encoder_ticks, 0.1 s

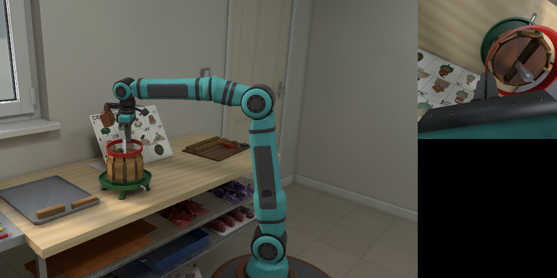R joints -32 4 90 -7 84 -12, 623 325 210, 9 -8 -99, -70 70 -12, 2. Base. Camera -733 1117 671, 70 -66 -28, -68 -74 4
1681,2096,3071,1972,3005,1911,2,0,0,2048

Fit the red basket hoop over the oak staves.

1682,2097,3083,1975,2993,1911,0,0,0,2048
